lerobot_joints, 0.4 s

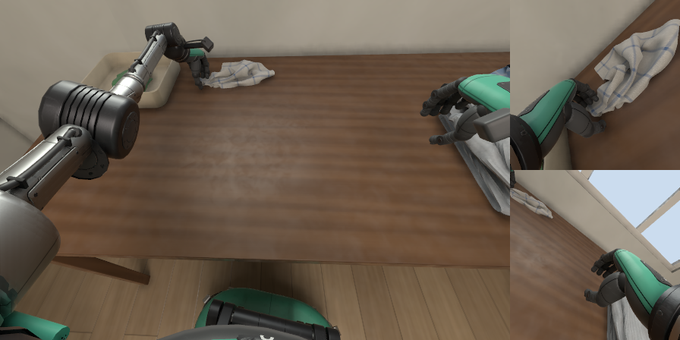R joints 18 58 -1 138 41 -69 34, 497 -232 955, 34 6 -94, 92 17 34, 40, tips 15 20 124, 21 74 126, 4 74 125, -13 75 121, -28 77 109. L joints 78 17 -17 24 28 -51 -9, 773 346 816, 6 0 -100, -100 -3 -6, 44, tips 15 -18 124, 21 -76 126, 3 -77 125, -12 -77 122, -28 -79 109. Torso joints 196. Base. Head 12 45. Camera 156 17 1231, 55 15 -82, 20 -98 -4
{"right_j1.pos": 17.7, "right_j2.pos": 58.1, "right_j3.pos": -1.3, "right_j4.pos": 137.8, "right_j5.pos": 40.6, "right_j6.pos": -69.1, "right_j7.pos": 33.6, "right_grip.pos": 41, "right_thumb_x.pos": 15.2, "right_thumb_y.pos": 19.5, "right_thumb_z.pos": 124.0, "right_index_x.pos": 20.7, "right_index_y.pos": 74.1, "right_index_z.pos": 125.6, "right_middle_x.pos": 4.3, "right_middle_y.pos": 74.4, "right_middle_z.pos": 124.9, "right_ring_x.pos": -12.6, "right_ring_y.pos": 74.6, "right_ring_z.pos": 121.4, "right_little_x.pos": -27.7, "right_little_y.pos": 76.9, "right_little_z.pos": 109.0, "left_j1.pos": 78.2, "left_j2.pos": 16.9, "left_j3.pos": -17.4, "left_j4.pos": 24.0, "left_j5.pos": 28.3, "left_j6.pos": -50.8, "left_j7.pos": -8.7, "left_grip.pos": 45, "left_thumb_x.pos": 15.3, "left_thumb_y.pos": -17.6, "left_thumb_z.pos": 123.9, "left_index_x.pos": 21.0, "left_index_y.pos": -75.7, "left_index_z.pos": 125.7, "left_middle_x.pos": 3.4, "left_middle_y.pos": -76.5, "left_middle_z.pos": 125.3, "left_ring_x.pos": -12.5, "left_ring_y.pos": -76.8, "left_ring_z.pos": 121.8, "left_little_x.pos": -27.9, "left_little_y.pos": -78.9, "left_little_z.pos": 109.4, "t1.pos": 196.3, "forward.pos": 0.0, "left.pos": 0.0, "turn_left.pos": 0.0, "pan.pos": 11.9, "tilt.pos": 45.0}

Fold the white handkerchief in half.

{"right_j1.pos": 18.0, "right_j2.pos": 58.0, "right_j3.pos": -1.6, "right_j4.pos": 137.7, "right_j5.pos": 40.6, "right_j6.pos": -69.2, "right_j7.pos": 33.6, "right_grip.pos": 42, "right_thumb_x.pos": 15.2, "right_thumb_y.pos": 19.2, "right_thumb_z.pos": 124.8, "right_index_x.pos": 20.7, "right_index_y.pos": 74.1, "right_index_z.pos": 125.7, "right_middle_x.pos": 4.2, "right_middle_y.pos": 75.0, "right_middle_z.pos": 125.2, "right_ring_x.pos": -12.6, "right_ring_y.pos": 74.6, "right_ring_z.pos": 121.3, "right_little_x.pos": -27.7, "right_little_y.pos": 77.0, "right_little_z.pos": 109.0, "left_j1.pos": 79.4, "left_j2.pos": 16.3, "left_j3.pos": -17.3, "left_j4.pos": 21.0, "left_j5.pos": 28.5, "left_j6.pos": -49.4, "left_j7.pos": -9.7, "left_grip.pos": 46, "left_thumb_x.pos": 15.0, "left_thumb_y.pos": -17.1, "left_thumb_z.pos": 124.5, "left_index_x.pos": 21.0, "left_index_y.pos": -76.7, "left_index_z.pos": 125.7, "left_middle_x.pos": 3.4, "left_middle_y.pos": -76.6, "left_middle_z.pos": 125.3, "left_ring_x.pos": -13.0, "left_ring_y.pos": -76.9, "left_ring_z.pos": 121.7, "left_little_x.pos": -27.9, "left_little_y.pos": -79.0, "left_little_z.pos": 109.4, "t1.pos": 196.2, "forward.pos": 0.0, "left.pos": 0.0, "turn_left.pos": 0.0, "pan.pos": 11.9, "tilt.pos": 45.1}
